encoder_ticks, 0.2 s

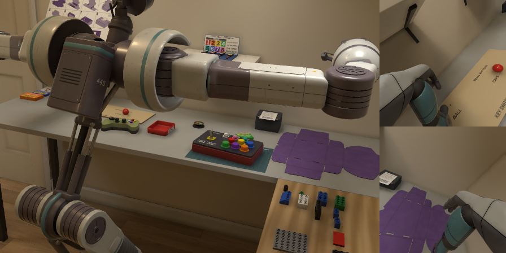R joints 122 84 -90 95 77 -60 23, 713 -635 282, 0 1 -100, 99 -16 0, 119, tips 21 -14 152, 30 130 154, 6 130 155. L joints 88 80 -71 80 98 -43 -17, 727 662 113, 1 -1 -100, -98 21 -1, 30, tips 24 -23 135, 24 -93 136, 8 -54 93. Torso joints 440. Base. Camera -881 -785 729, 83 43 -36, 48 -88 5
3435,3004,1021,3124,2929,1366,2312,119,21,-14,152,30,130,154,6,130,155,3048,2954,1243,2963,3161,1555,1851,30,24,-23,135,24,-93,136,8,-54,93,440,0,0,2048

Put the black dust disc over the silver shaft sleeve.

3435,3004,1021,3124,2929,1365,2311,119,21,-14,152,30,130,154,6,130,155,3031,2925,1263,2855,3210,1544,1761,30,24,-23,135,24,-93,136,8,-54,93,440,0,0,2048
